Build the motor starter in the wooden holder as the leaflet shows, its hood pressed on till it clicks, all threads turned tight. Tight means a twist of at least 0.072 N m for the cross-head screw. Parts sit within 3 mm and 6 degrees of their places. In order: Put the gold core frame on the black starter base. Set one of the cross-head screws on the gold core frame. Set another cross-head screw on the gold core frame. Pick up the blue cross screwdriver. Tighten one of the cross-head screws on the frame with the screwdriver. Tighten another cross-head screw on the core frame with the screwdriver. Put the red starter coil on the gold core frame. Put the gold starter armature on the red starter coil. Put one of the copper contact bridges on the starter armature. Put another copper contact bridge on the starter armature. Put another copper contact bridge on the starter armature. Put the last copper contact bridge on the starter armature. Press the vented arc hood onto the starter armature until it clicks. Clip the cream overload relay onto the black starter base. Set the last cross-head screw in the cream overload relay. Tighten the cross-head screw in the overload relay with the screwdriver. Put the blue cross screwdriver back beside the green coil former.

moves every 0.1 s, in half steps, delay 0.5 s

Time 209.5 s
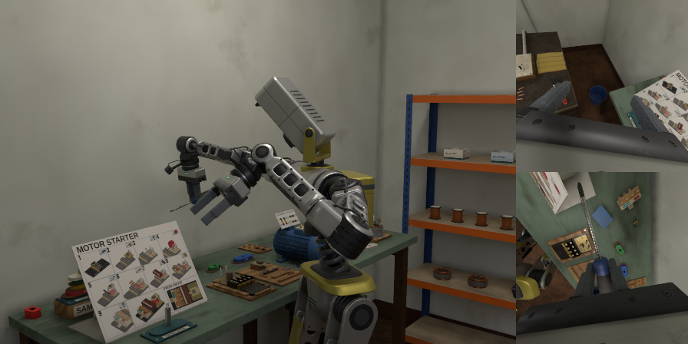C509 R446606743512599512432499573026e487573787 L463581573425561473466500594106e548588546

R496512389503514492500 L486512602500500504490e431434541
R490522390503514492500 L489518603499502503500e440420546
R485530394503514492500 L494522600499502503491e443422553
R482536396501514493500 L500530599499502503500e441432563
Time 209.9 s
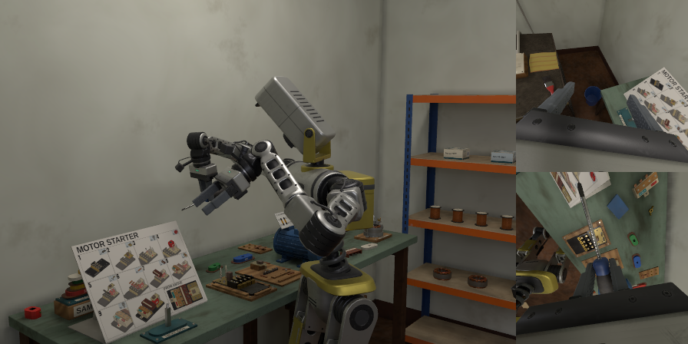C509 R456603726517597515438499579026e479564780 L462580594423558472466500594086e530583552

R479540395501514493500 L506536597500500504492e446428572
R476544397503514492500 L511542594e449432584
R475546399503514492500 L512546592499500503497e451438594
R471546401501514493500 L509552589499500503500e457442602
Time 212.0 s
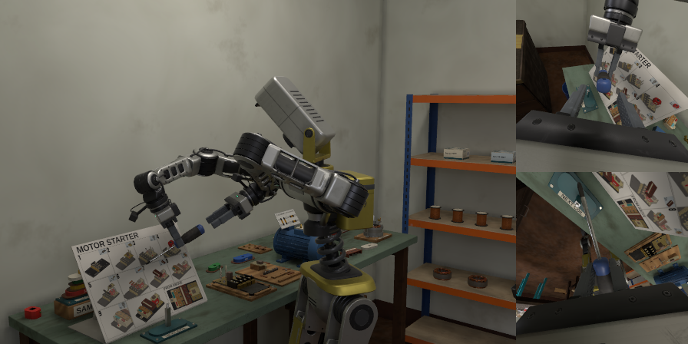C509 R440623654540590514467500594026e453566709 L462608661418550471467500594056e496547614

hold
L482508495
L464516490498500501500
L459520488
L464520488
L466520489
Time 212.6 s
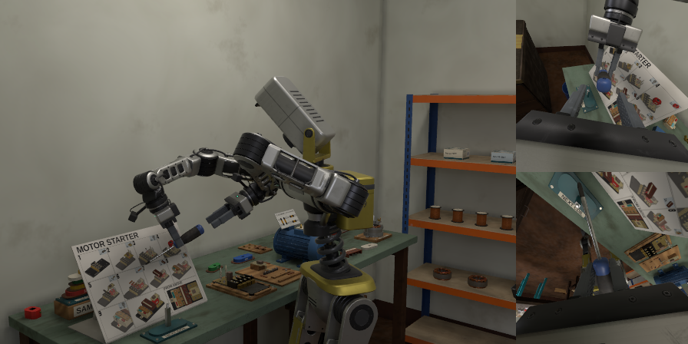C509 R440623654540590514467500594026e453566708 L462608661418550471467500594056e496547614

L466520489
L468520489
L470518488
L481510492
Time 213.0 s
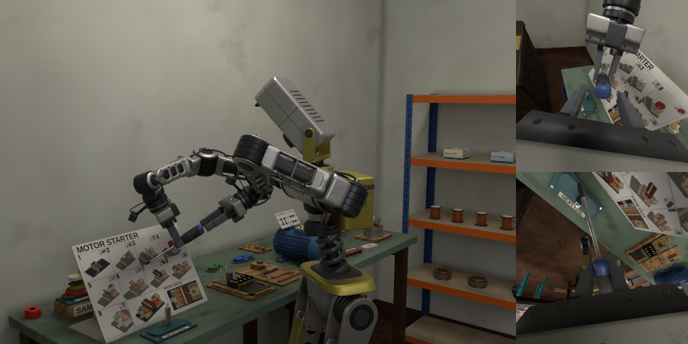C509 R440623653540590514467500594026e453566708 L455611659418550471467501594056e495549612

hold
hold
L501500502500500500460
L501500502500500500460
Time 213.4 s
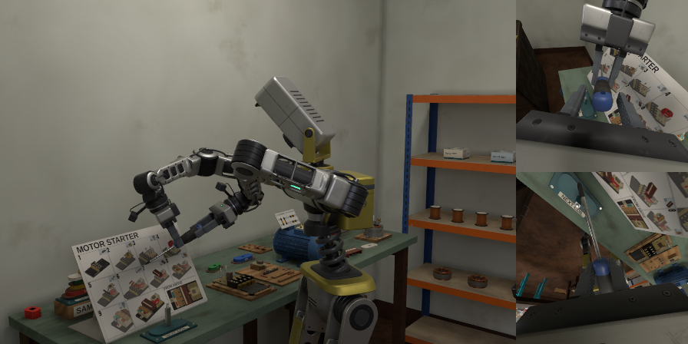C509 R440623653540590514467500594026e453566708 L447616656418550471467501594056e494552610

L500500500500500500460
L502500499500500500490
L502500499500500500490
L502500499500500500490
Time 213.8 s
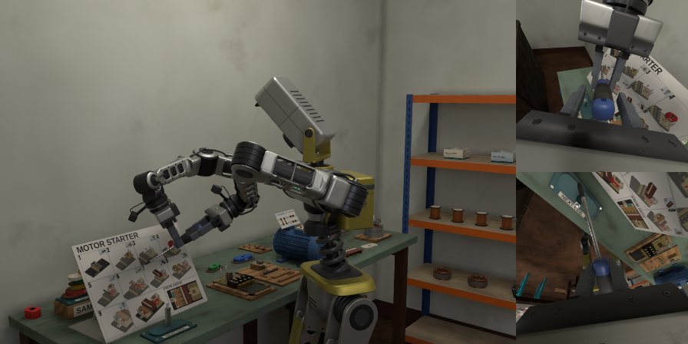C509 R440623654540590514467500594026e453566708 L447616656418550471467501594056e494552610

hold
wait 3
R498500501500500500524
hold
hold
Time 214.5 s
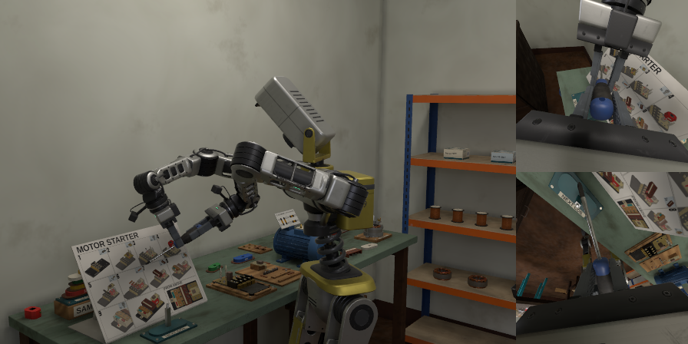C509 R440623653541590514467500595026e453566708 L447616656418550471467500594033e494552610

L500500500
R497492499
R489476496
R481456493
R475442490
R475440490
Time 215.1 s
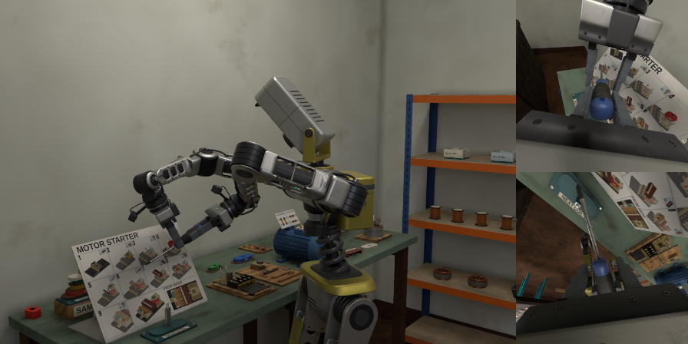C509 R440623654541590514467500595050e453566708 L447617656418550471467500594033e494552610

R479448492
R485466496
hold
hold
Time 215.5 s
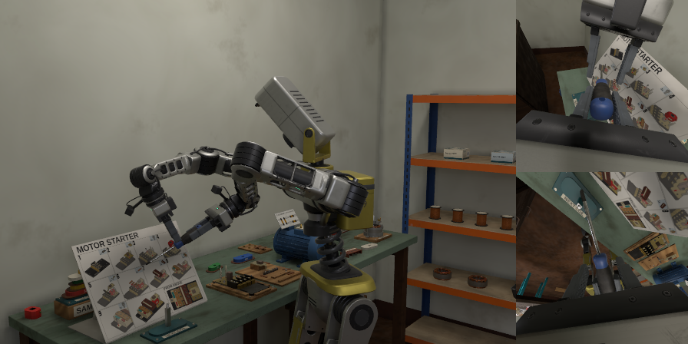C509 R436615652541590513467501595050e455564704 L447617656418550471467500594033e494552610

hold
R500500500 L501476493
L506452484e519466480
L509430476e530450466
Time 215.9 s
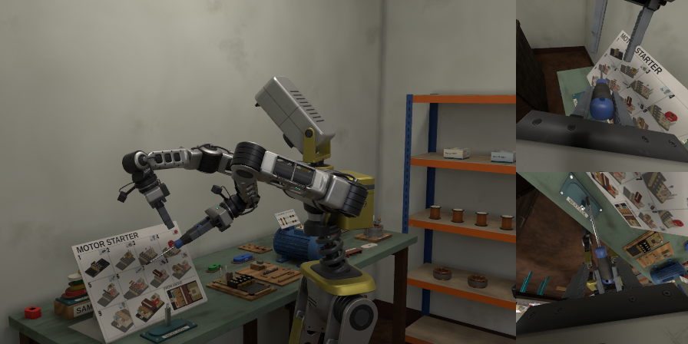C509 R433607651541590514467501595050e457562699 L447617656418550471467500594033e494553610

L510418469
L513414461
L516420455
L515438451
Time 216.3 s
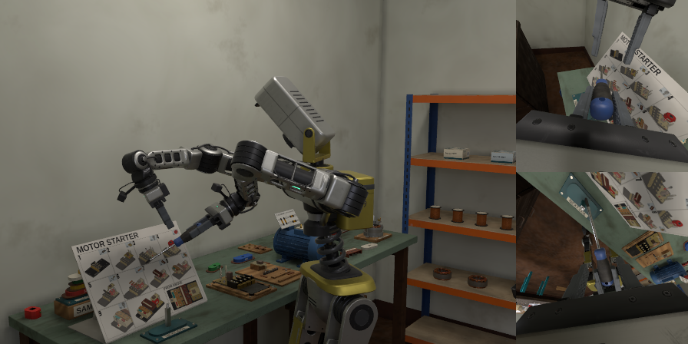C509 R433607651541590514467500595050e457562699 L447612654418550471467500594033e496549607

L514458454
L508482474
L502494490
hold
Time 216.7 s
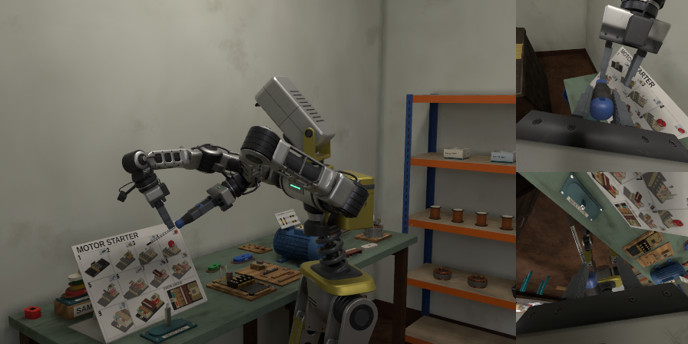C509 R433607651541590513467501595050e457562699 L450593645418551472467500595033e504540596

hold
hold
B500500495
B500500487
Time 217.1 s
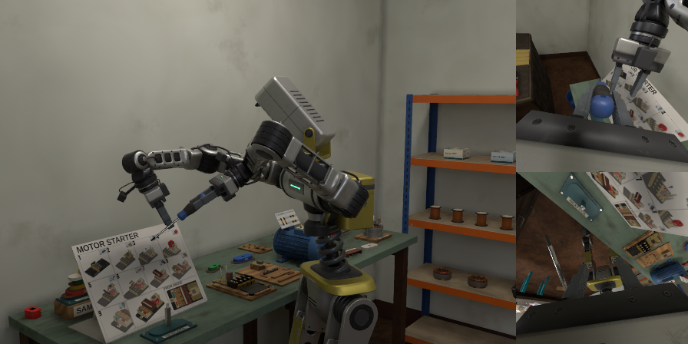C509 R433607651541590514467500595050e457562699 L452590640418550471467501594032e509538590

B500500477
B500500468
L499500503 B500500459
R499500503 B500500451
B500500443
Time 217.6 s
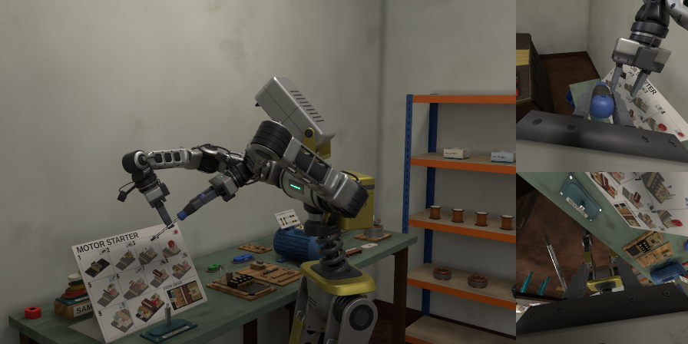C509 R433607653541590513469500595050e457562701 L451590642418550472468500595032e507538590

B500500436
L501498502 B500500431
B500500426
B500500422
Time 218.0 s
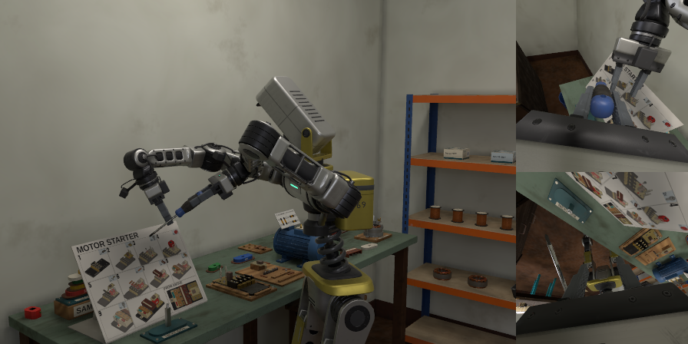C509 R431607670542590507482500598050e461562712 L447590657415550484482500598032e498538597

R501500501 B500500419
B500500417
B501500417
B501500418
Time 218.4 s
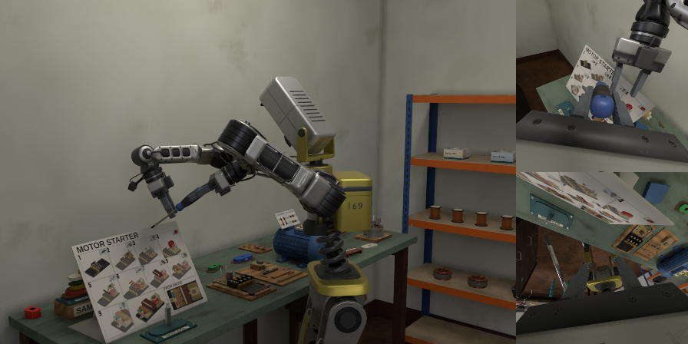C509 R432607697543590498503500600050e470562730 L446590680413550502503500600032e483538610

L500500500 B500500419
B500500422
B500500426
B500500431
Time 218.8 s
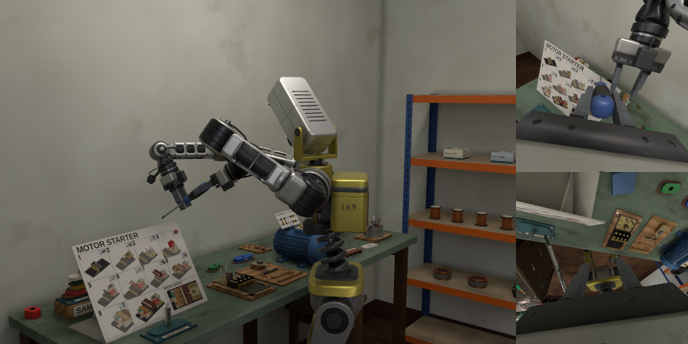C509 R440607723541590489525501597050e486562750 L449590703416550520524501597032e469538629

B500500437
B500500444
B500500452
R498500498 L498500498 B500500460
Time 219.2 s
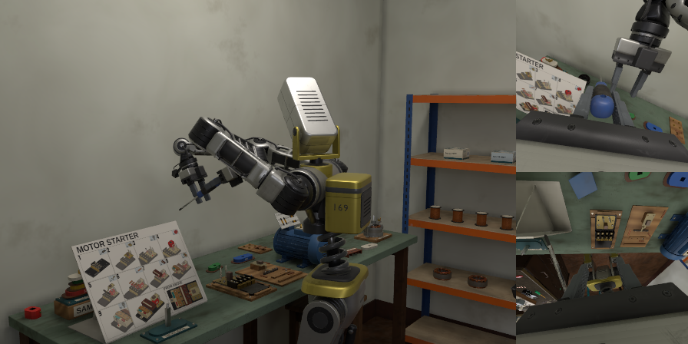C509 R453607748538590480546501589050e505562764 L458590727423550539546501589032e461538651

B501500468
B501500477
R498500500 B500500487
R498500498 L498500498
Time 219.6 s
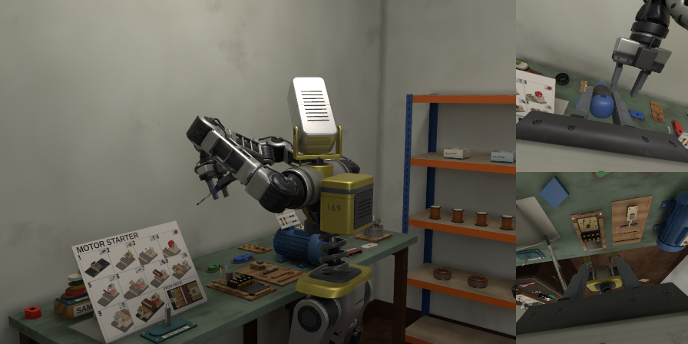C509 R468607766533590473562501579050e520562771 L470590744431550553561501579032e458538667

hold
hold
hold
hold
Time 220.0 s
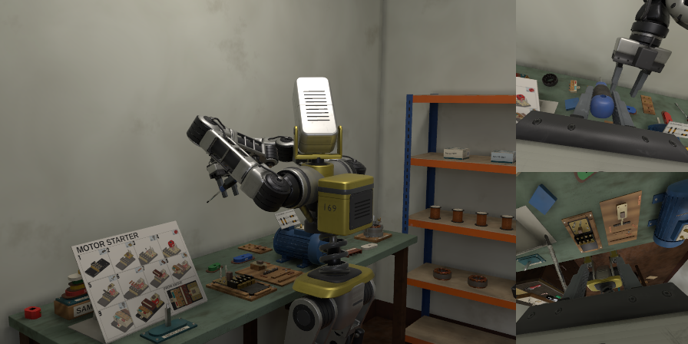C509 R473607771532590471566501575050e527562773 L473590749435550557566501575032e457538674

hold
R513482515509500511500 L500486500
R528462534520500522500 L500472498498498498500
R542444551530500534500 L499468492493492489500
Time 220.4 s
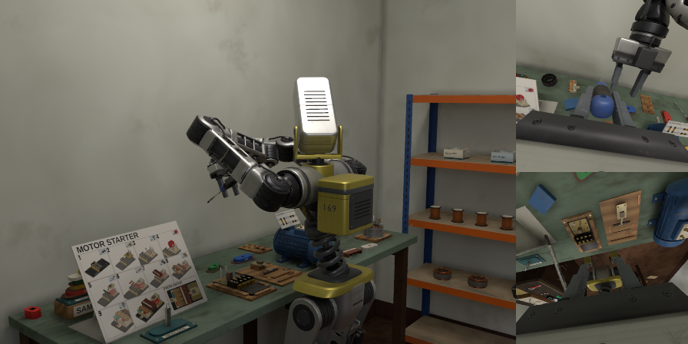C509 R473607770532590471566500575050e527562773 L473590749435550557566500575032e457538674

R550438558535500541500 L493482483484482479500
R554436560537500543500 L484524469473468458500
R554442562539500543500 L483568459468456441500
R552452562539500543500 L483598459469454435500
R552460562539498543500 L487606463474458440500e460564499
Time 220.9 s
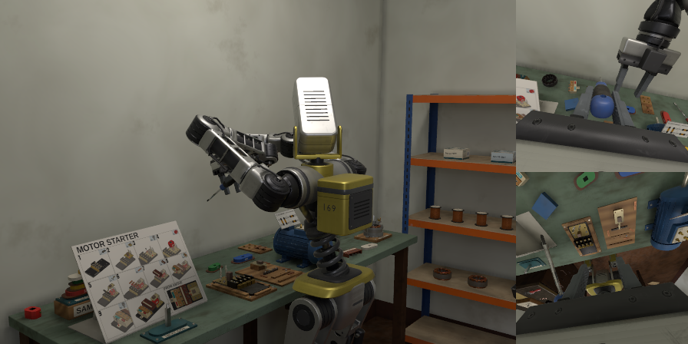C509 R478601776518597484566500575050e540553782 L473586748435553554564500577032e457536672

R553470564539498543500 L490608467482464447500e461566491
R555478564537500545500 L494606471488468451500
R556488562537500545500 L496608478491470455500
R554492560537500543500 L497604482495474462500
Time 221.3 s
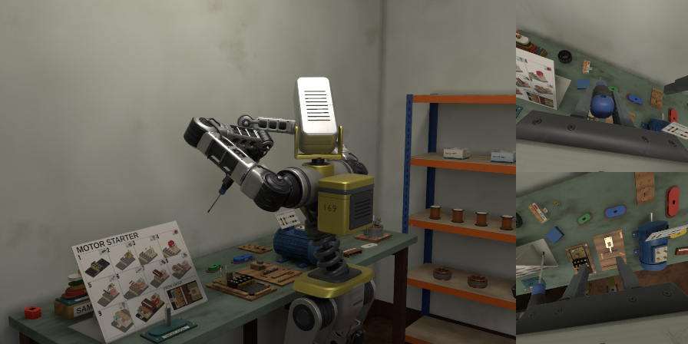C509 R488589788490599509566500575050e568545790 L470594741447580527543498590032e452544672

R546496550534500535500 L497584486496480470500
R535498537526500528500 L497560490497486480500
R520500522515500515500 L498534494499492488500
R507500509 L500518498
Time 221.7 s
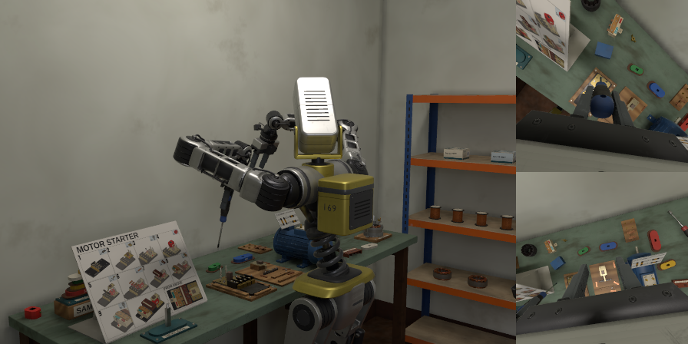C509 R501583803455581538566501576050e596552794 L468620734483598504515499599032e443559669

R500500500500500500500
hold
L500498500500500500500
hold
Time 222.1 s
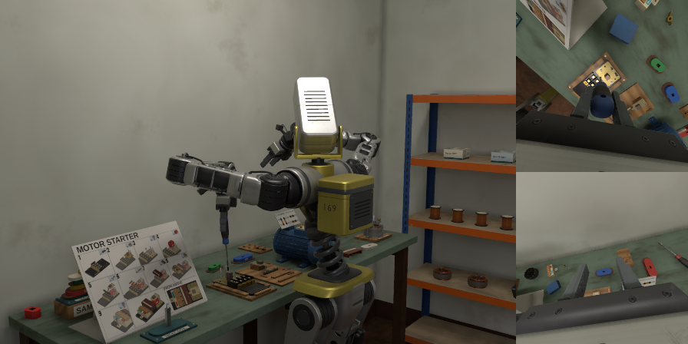C509 R509582811441562551565500576050e612564792 L468634732498600500504500600032e440569666

hold
L500510500500512498500
L500518502500524498500
L500520502500522500500
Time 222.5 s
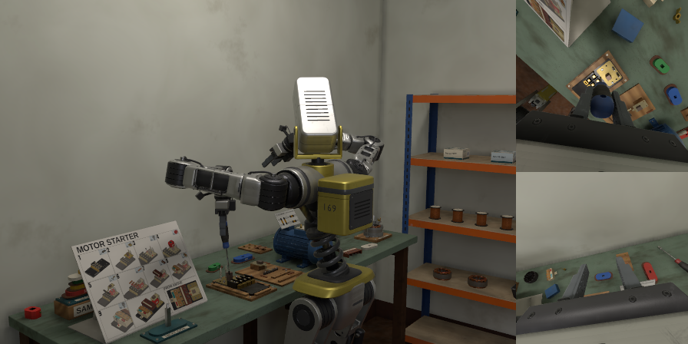C509 R509582811440562551565500576050e612564792 L468635732500600501503499600032e440570666

L500516502500514500500
L502514502
L500514502
L500514500
L500512500500508500500
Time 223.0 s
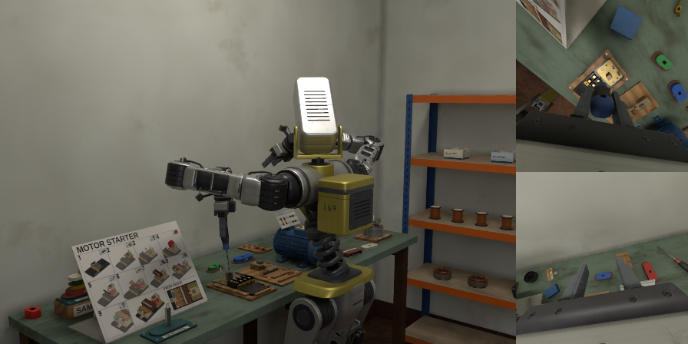C509 R509582811440562551565500576050e612564792 L467637732501600501514499599032e439572666

L500506500500544500500
L500502500502584500500
L500500500502604500500e500500500
L500500498500608500500
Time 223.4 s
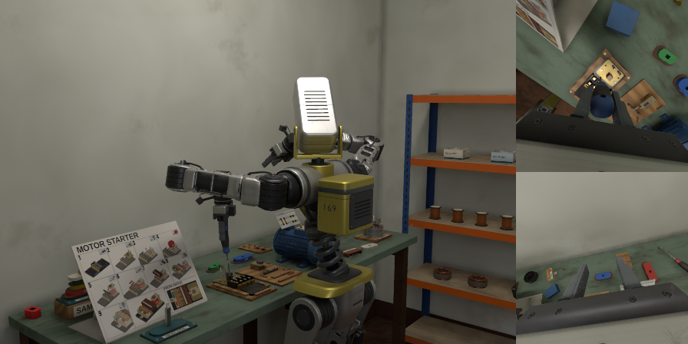C509 R509582811440562551565500576050e612564792 L468641733501600500518499598032e439574667

L500498500500610500500
L500498500500610500500
L500498500502610500500
L500500500502610500500
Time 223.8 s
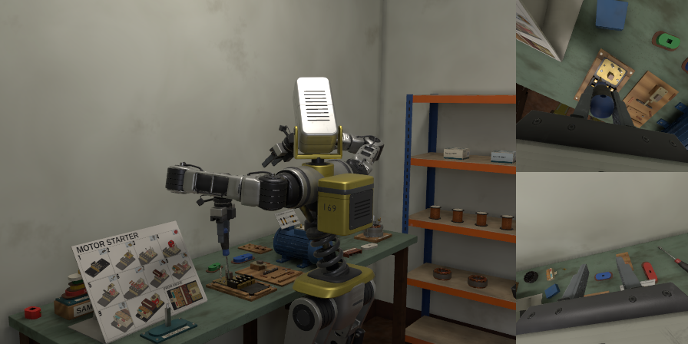C509 R509582811440562551565500576050e612564792 L468642732501600501563499577032e439575667

L500500500500610500500
L500500500500610500500e502500504
L500500500500610500500
L500500500500610500500
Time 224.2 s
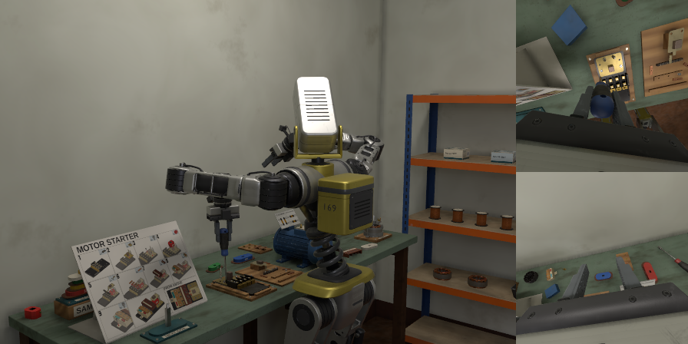C509 R509582811440562551565500576050e612564792 L468642732501600500598499518032e439575667

L500500500500610500500
L500500500500610500500
L500500500500610500500e500498500
L500500500500610500500
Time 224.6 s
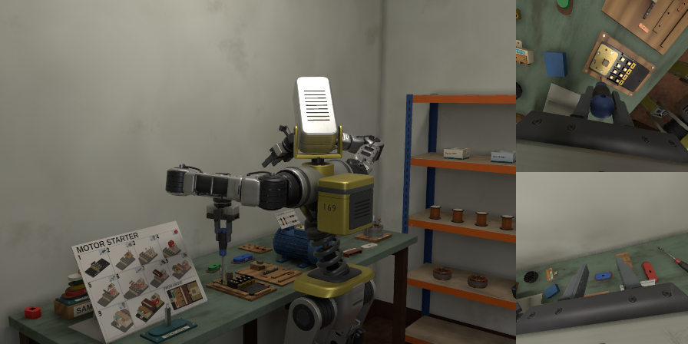C509 R509582811440562551565500576050e612564792 L468642732501600500575499434032e439576667

L500498500500610500500
L500500500500610500500
L500500500500610500500
L500500498500610500500
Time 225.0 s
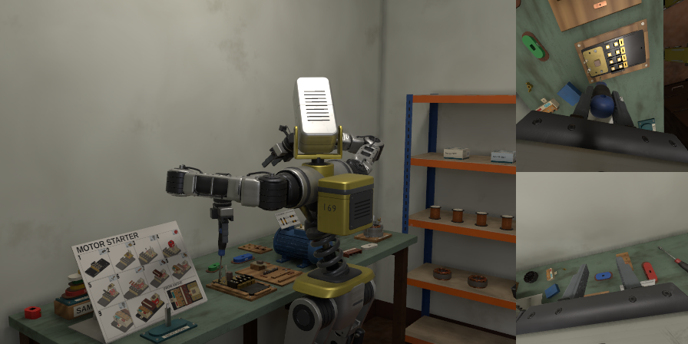C509 R509582811440562551565500576050e612564792 L467642732500600499504499400032e439577667

L502500500502610498500e498494494
Re500494498 L504500502502602496500
L508500505502566494500
L506502502502526494500
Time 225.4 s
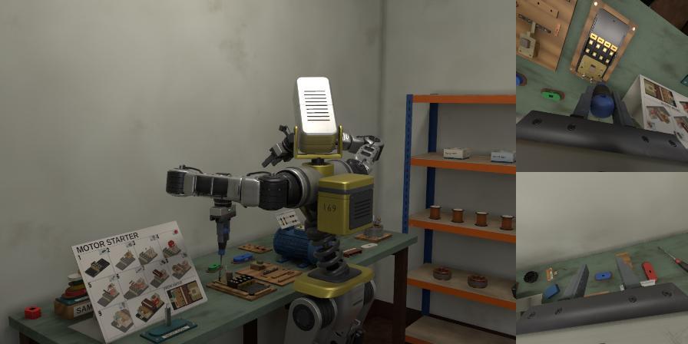C509 R509582811440562551565500576050e612564792 L467642732499600499439499421032e439577667

hold
L500498500500500500500
hold
L500490500500490500500
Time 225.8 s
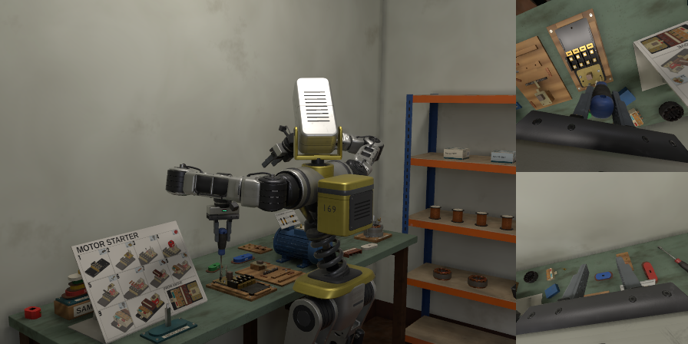C509 R509582811440562551565500576050e612563792 L467642732498600500401498483032e439576667

L500482500500480498500
L500480500500482498500
L500484500
L500490500
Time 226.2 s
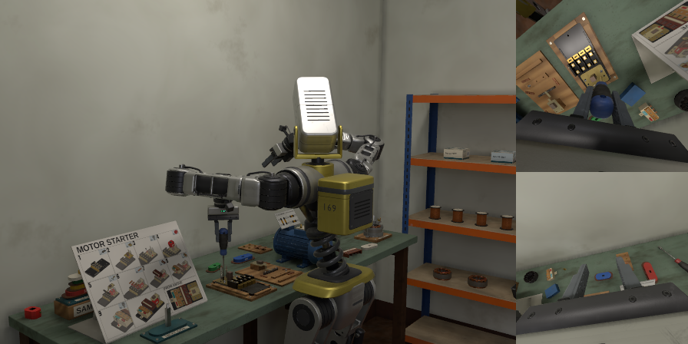C509 R509582811440562551565500576050e612563792 L468642732500600500401500488032e439576667

L500496500
hold
hold
L500488500500500502500
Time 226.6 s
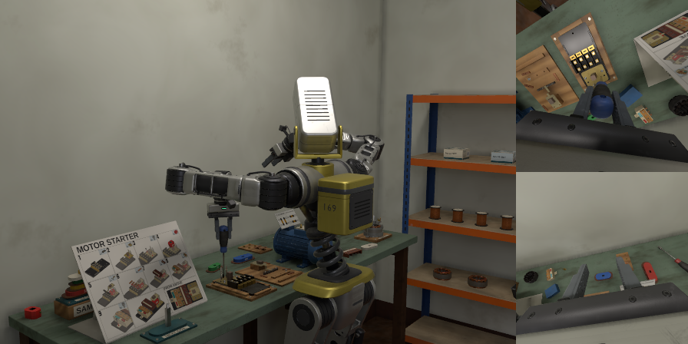C509 R509582811440562551565500576050e612563792 L468639732501600500402501478032e439575666

L500480500500494502500
L500482502500456502500
L500494502500414500500
L500498500500394500500
L500500500500390500500
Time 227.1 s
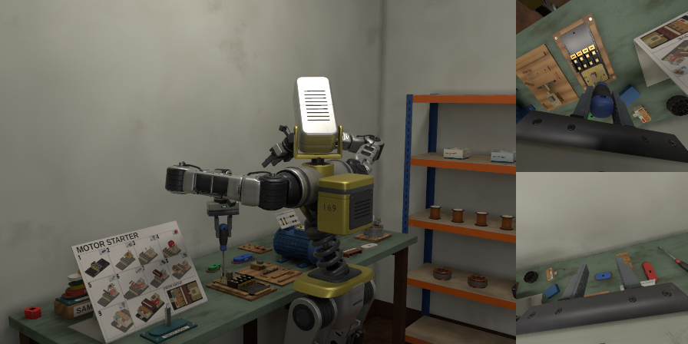C509 R509582811440562551565500576050e612563792 L468638732501600500402501478032e439574666

L500500500500390500500
L500500500500390500500
L500500500502390500500
L500500500502388500500e502488500
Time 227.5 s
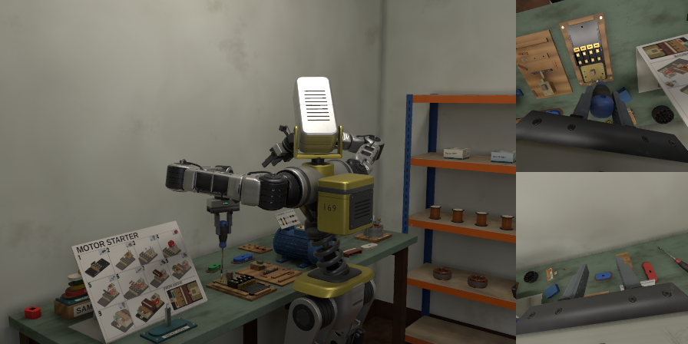C509 R509582811440562551565500576050e612563792 L468635733500600500426500433032e439573667

L500500500500388500500
L500498500500390500500
L500498500500390500500
L500500500500390500500
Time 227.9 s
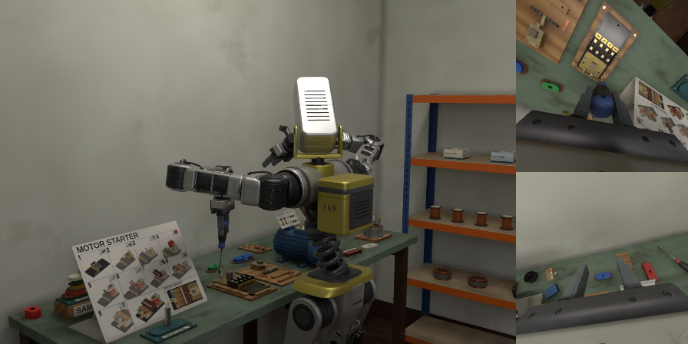C509 R509582811440562551565500576050e612563792 L468635733500600500497500400032e439572667

L500500500500390500500
L500500500500388500500
L500500500500388500500e502488500
L500500500500390500500
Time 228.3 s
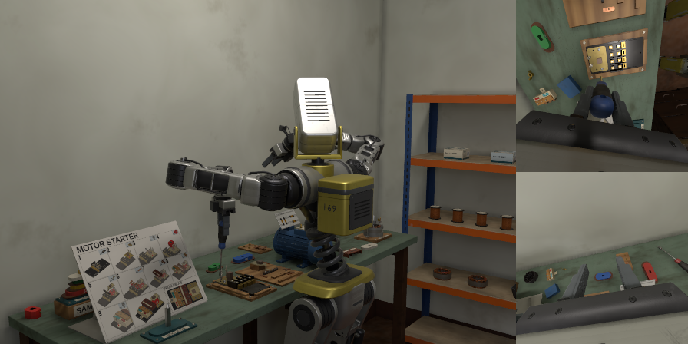C509 R509582811440562551565500576050e612563792 L468635733500600500570500429032e440570667

L500498500500390502500
L500500500500390502500
L500500500500390500500
L500500500500388500500e502488500
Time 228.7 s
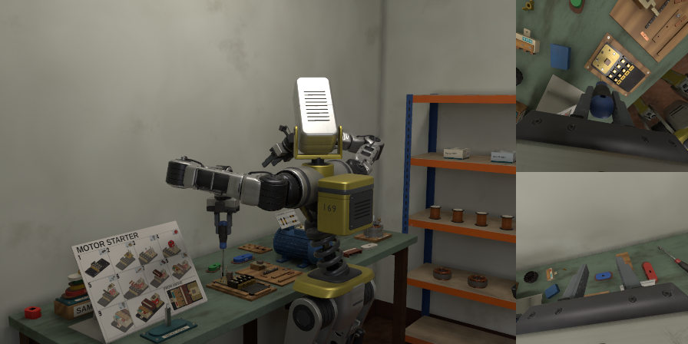C509 R509582811440562551565500576050e612563792 L468635733500600500600500492032e440569667

L500498500500388500500
L500498500500396500500
L500500500500434500500
hold
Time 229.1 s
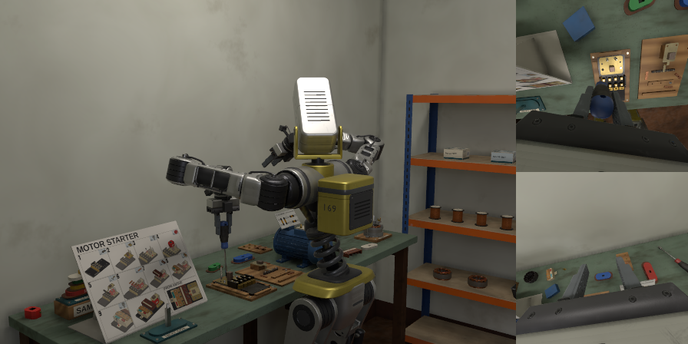C509 R509582811440562551565500576050e612563792 L468635733500600500568500573032e440567667

hold
L500498500500500500500
hold
hold
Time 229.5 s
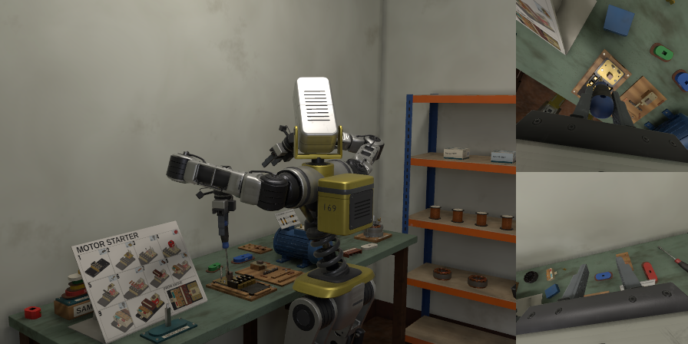C509 R509582811440562551565500576050e612563792 L467635733500600500506500600032e441565667

hold
L500510500501512508500
L500518500501522516500
L502520500501520516500
L500516500501512510500
L500514500500506504500
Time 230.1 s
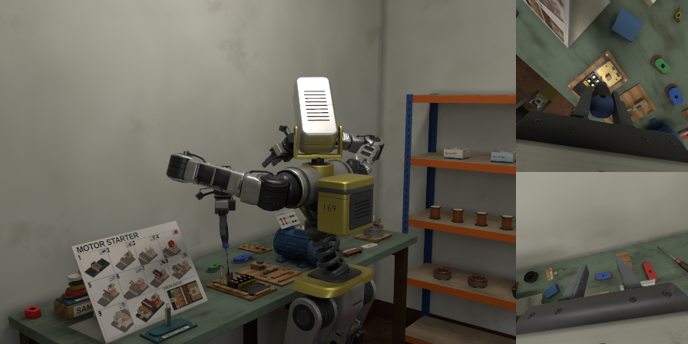C509 R509582811440562551565500576050e612563792 L467635733500600500504500600032e441565667

L500512500
L500512500
L500512500500508500500
L500508500500544500500
